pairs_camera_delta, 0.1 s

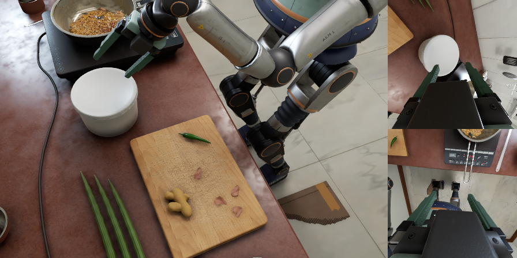R 27 -484 813, -2 57 82, -36 -77 53, 80. L -175 -144 754, -66 39 64, -75 -42 -51, 68. Camera 740, 2 -57 -82

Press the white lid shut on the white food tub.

R: position x=+0 y=+0 z=+0 | L: position x=+12 y=-8 z=-13 rotation rx=+0.0 ry=+0.1 rz=+0.0 grip=+8
